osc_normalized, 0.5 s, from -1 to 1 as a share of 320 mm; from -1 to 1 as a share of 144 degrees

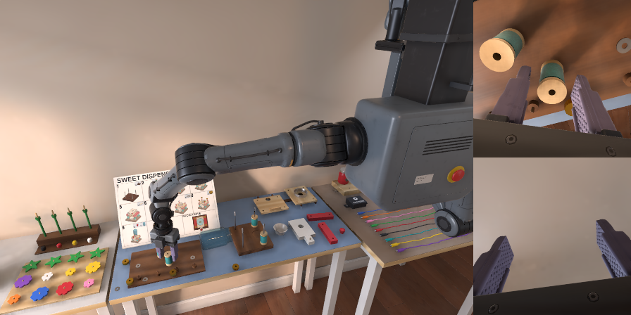R 513 -245 472, 95 6 30, 10 87 -49, 94. L 259 713 50, 0 1 -100, -46 -89 0, 47. Base. Camera -555 608 845, 88 -19 -44, -22 -98 -2

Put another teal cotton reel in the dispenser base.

[0.000, 0.000, 0.000, 0.000, 0.000, 0.000, -1.00, 0.000, 0.001, 0.022, 0.000, 0.000, 0.000, 0.61, 0.000, 0.000, 0.000]
